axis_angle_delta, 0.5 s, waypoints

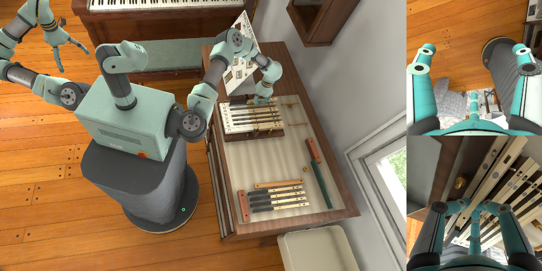R 485 -463 83, 2 3 -100, -91 -41 -3, 6, tips 0 -15 145, 5 7 142, -6 7 142. L 289 454 300, 0 0 -100, 64 -77 0, 142, tips 0 82 147, 71 -41 147, -71 -41 147. Base. Camera -339 -325 1082, 47 8 -88, 27 -96 5

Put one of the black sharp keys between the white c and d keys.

right position: 0.0 0.0 -1.1; rotation: 0.17 -0.82 -0.55 0.5; gripper: 1.4; thumb: 0.0 2.5 -1.5; index: -2.1 -1.6 -1.8; middle: 2.1 -1.6 -1.8
left position: 0.0 0.0 0.0
base: 0.0 0.0 0.0
